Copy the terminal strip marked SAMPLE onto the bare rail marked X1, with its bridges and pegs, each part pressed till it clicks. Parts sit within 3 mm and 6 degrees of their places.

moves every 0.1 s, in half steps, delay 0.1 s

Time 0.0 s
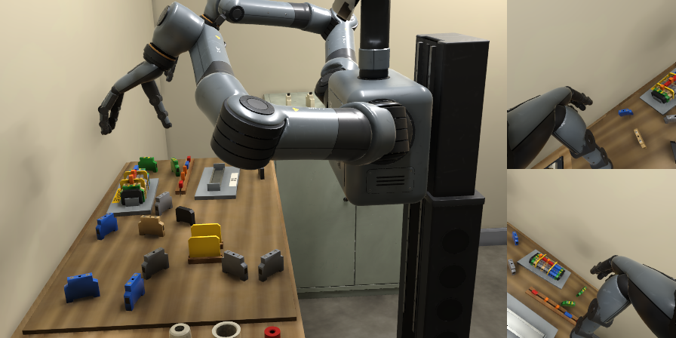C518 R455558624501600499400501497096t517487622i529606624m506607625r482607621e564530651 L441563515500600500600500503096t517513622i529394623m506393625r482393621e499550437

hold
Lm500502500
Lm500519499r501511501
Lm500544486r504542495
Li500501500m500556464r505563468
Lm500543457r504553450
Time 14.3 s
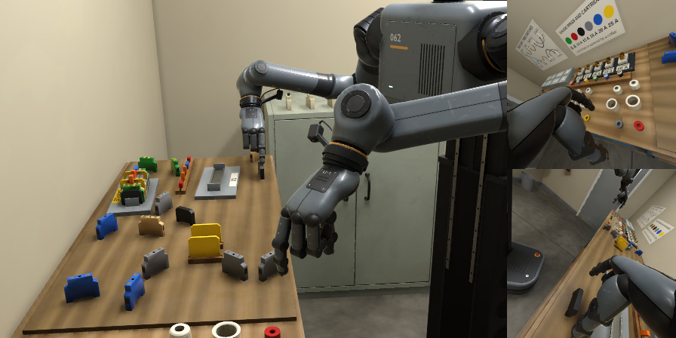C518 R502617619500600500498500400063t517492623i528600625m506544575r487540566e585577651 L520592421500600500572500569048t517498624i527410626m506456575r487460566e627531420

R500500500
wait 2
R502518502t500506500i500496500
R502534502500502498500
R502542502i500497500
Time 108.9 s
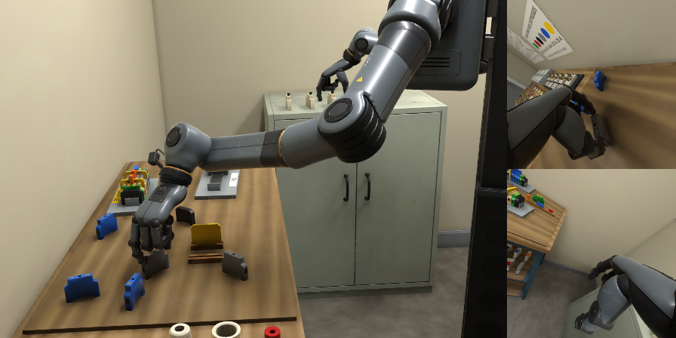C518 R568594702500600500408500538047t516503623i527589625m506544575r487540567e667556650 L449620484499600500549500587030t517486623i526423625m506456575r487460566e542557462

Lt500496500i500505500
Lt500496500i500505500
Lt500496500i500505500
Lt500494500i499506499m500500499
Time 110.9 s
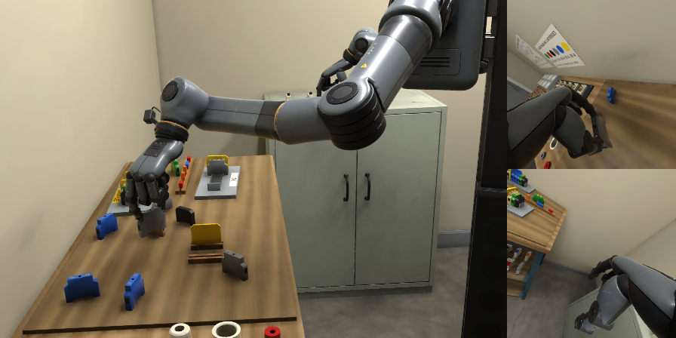C518 R568594702500600500408500538047t516503623i527589625m506544575r487540567e667556650 L450595484499600500549500587024t516483623i526429625m506455563r486457556e541549457

hold
hold
hold
B500500497
B500500488
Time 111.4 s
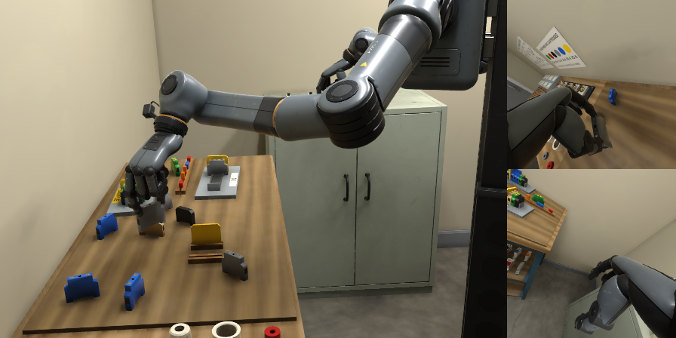C518 R568594702500600500408500539047t516503623i527589625m506544575r487540567e668556650 L450594484499600500550500587024t516483623i526429625m506455563r486457556e540549457

B500500474
R502500502 L500500502 B500500459
B500500447
R504502502 L500498504 B500500438
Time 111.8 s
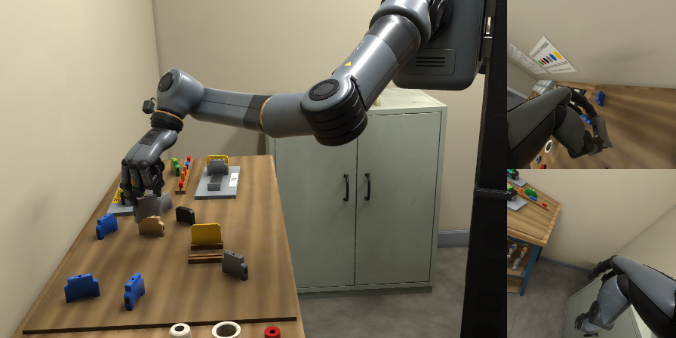C518 R588593707500600500413500550047t516503623i527589625m506544575r487540567e678556644 L442595506499600500560500580024t516483623i526429625m506455563r486457556e531549466

L500498504 B500500431
R502500500 B500500426
B500500423
R502500500 B500500423
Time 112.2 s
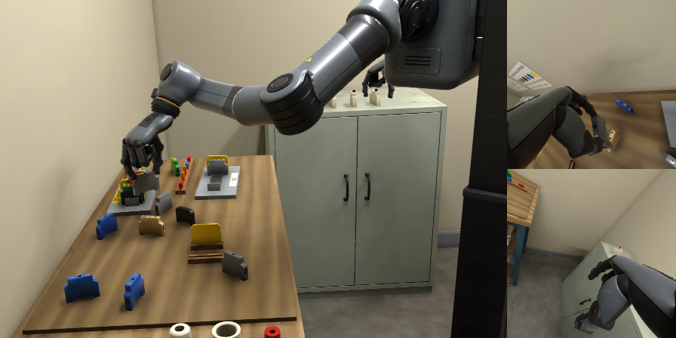C518 R618594710500600500424500565047t516503623i527589625m506544575r487540567e696556629 L437595540499600500574500567024t516483623i526429625m506455563r486457556e515549487

B500500424
B500500429
B500500436
B500500446
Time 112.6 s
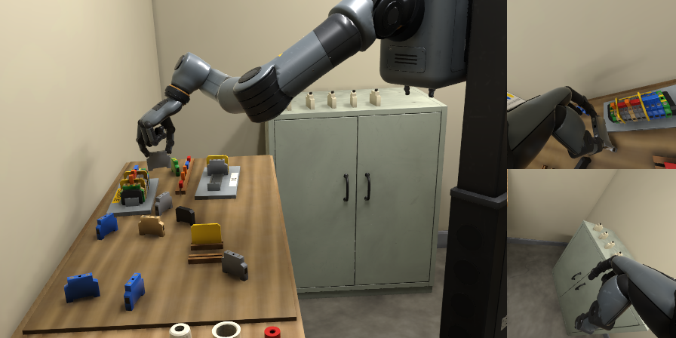C518 R652594707500600500440500580047t516503623i527589625m506544575r487540567e711556611 L439594579499600500587500550024t516483623i526429625m506455563r486457556e503549510

R498498498 L500500498t505478496 B500500458
B500500470
R496500500 L498500496 B500500484
L498500494
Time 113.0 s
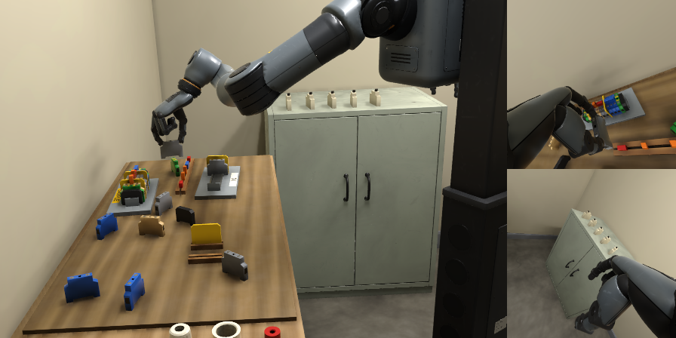C518 R667594702500600500448500586047t516503623i527589625m506544575r487540567e716556601 L443594597499600500591500541024t517483624i526429625m506455563r486457556e500549521

L498500496
R498498500
hold
hold
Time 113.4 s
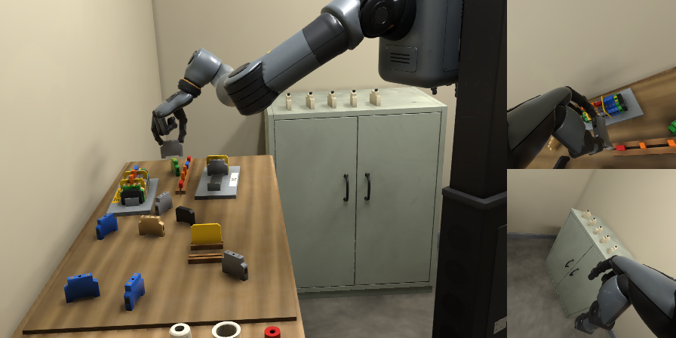C518 R666593703500600500448500585047t516503623i527589625m506544575r487540567e716556602 L442594596500600500591500541024t517483624i526429625m506455563r486457556e500549521

hold
L520492510500506500500
L542486522500510500500
L564488535500516500500
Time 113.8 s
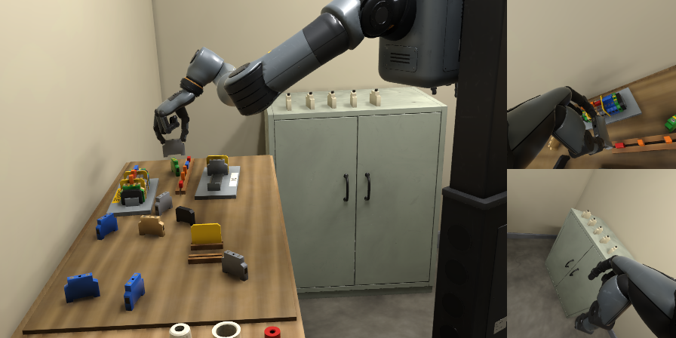C518 R666593703500600500448500585047t516503623i527589625m506544575r487540567e716556602 L446593598499600501593500538024t517483624i526429625m506455563r486457556e500549521

L578496543500520500500
L585506549500522498500e504512512
L583514549498522498500
L572528541498520498500
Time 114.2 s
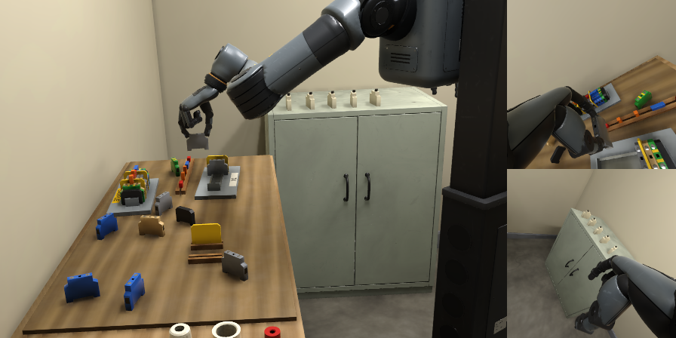C518 R666594703500600500448500585047t516503623i527589625m506544575r487540567e716556602 L463594607500600500597500523024t517483624i526429625m506455563r486457556e502552523

L556540533500514500500
L532542518502508500500
L512536506
L502522498
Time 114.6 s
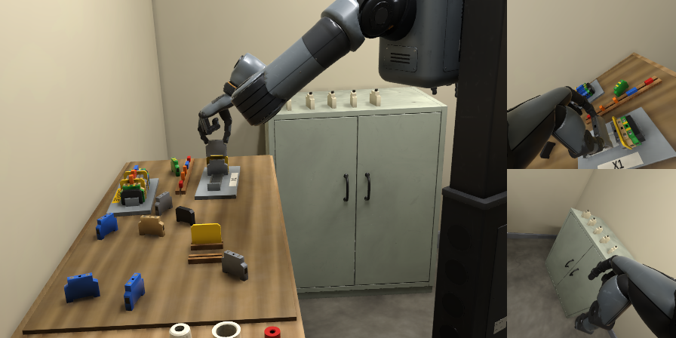C518 R666594703500600500448500585047t516503623i527589625m506544575r487540567e716556602 L471602612499600500599501516024t517483624i526429625m506455563r486457556e504556525

hold
hold
hold
L496522502500502500500
L492544502500504500500
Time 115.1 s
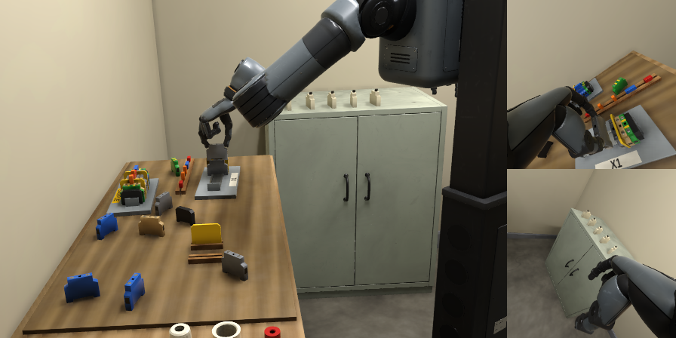C518 R666594703500600500448500585047t516503623i527589625m506544575r487540567e716556602 L471603612500600500599500516024t517483624i526429625m506455563r486457556e504557525

L494554504e504506502
L498550504
L500538504
L502528504
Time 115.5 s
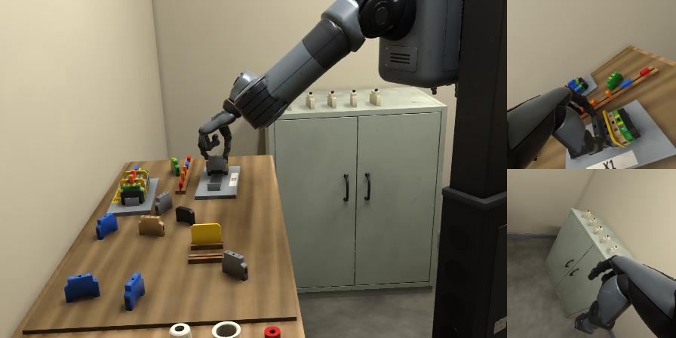C518 R666594703500600500448500585047t516503623i527589625m506544575r487540567e716556602 L470614613500600500599500514024t517483624i526429625m506455563r486457556e506559526

L502524504
L502528502
L502538500500500500500
L502544500t502479496
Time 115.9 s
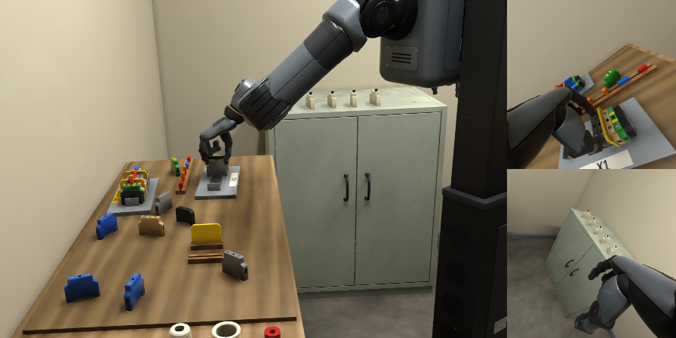C518 R667593702500600501448499585047t516503623i527589625m506544575r487540567e716556602 L470617614498600501599501515024t516482623i526429625m506455563r486457556e507560527

L502542500
L502538500
L500524498
L498510496
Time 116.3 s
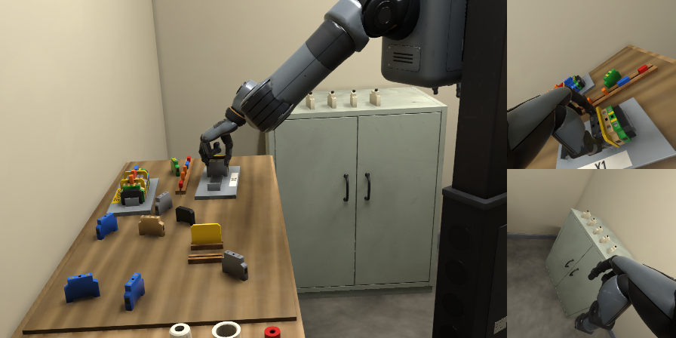C518 R667594702500600501448499585047t516503623i527589625m506544575r487540567e716556602 L470618614497600502599503515024t515483623i526429624m506455563r486457556e507560527

L498508496
L500508498
hold
hold
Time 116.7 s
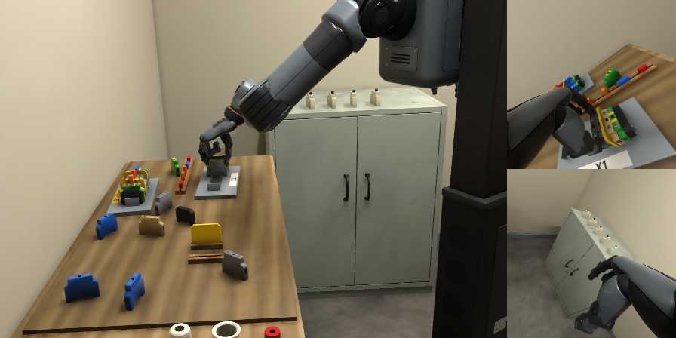C518 R666594703500600500448500585047t516503623i527589625m506544575r487540567e716556602 L470617614498600501599501515024t515483623i526430624m506455563r486457556e507560526

L500506498t502484498i499514497
L500498498t501494499i500505499
L500482498t500501500i500499500
L500462500t500501500i500499500e488484496
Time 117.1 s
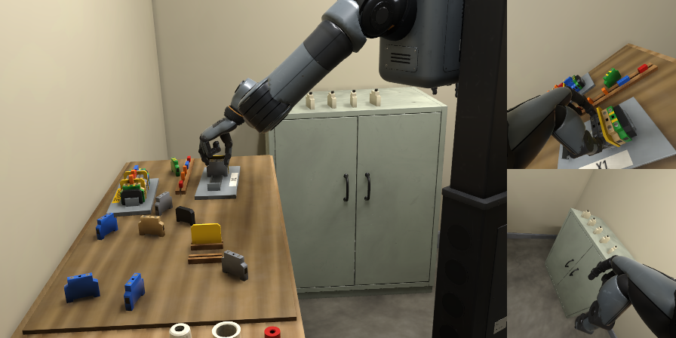C518 R666594703500600500448500585047t516503623i527589625m506544575r487540567e716556602 L470617613499600501599501515025t516484624i526429625m506455563r486457556e506560526

L500444500t500502500i500499500
L502440498t500503500i500496500m500500502r500501502
L502452498t501507500i501490500m500501506r500502506
L500466500t501505500m500502507r500503506
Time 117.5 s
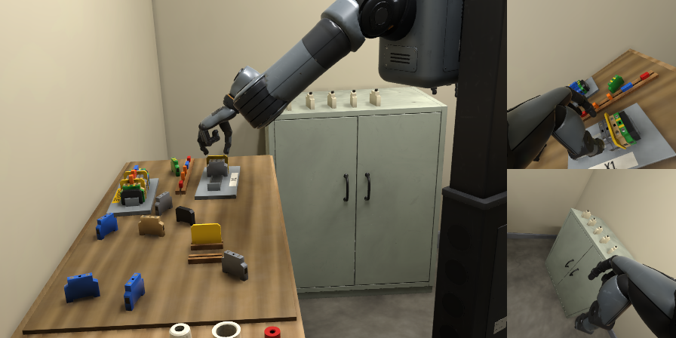C518 R666593703500600500448500585047t516503623i527589625m506544575r487540567e716556602 L470606613499600501599501515029t516486624i526426625m506455564r486457557e504557525

L498484502m500501507r500502507
L498494500m500500506r500501505
Lr500500504
hold
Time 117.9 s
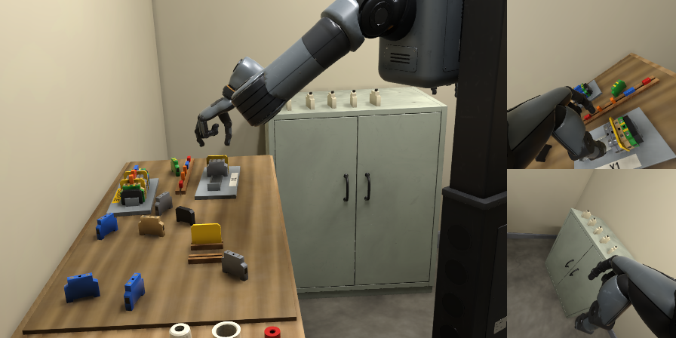C518 R666594703500600500448500585047t516503623i527589625m506544575r487540567e716556602 L470602613499600501599501515036t517490624i527418625m506457573r487460565e504556525

Lm500500501 B501500500
B509500500
B523500500
B539500500
